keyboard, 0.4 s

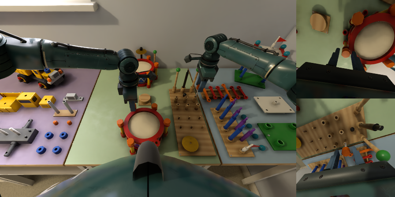R 249 433 470, 0 100 -2, 8 2 100, 40. L -65 433 355, 0 100 0, 9 0 -100, 36. Base. Head 0 48. Camera 547, 0 74 67, 100 0 0

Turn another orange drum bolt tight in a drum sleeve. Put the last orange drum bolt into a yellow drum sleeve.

R> x24 L> x18
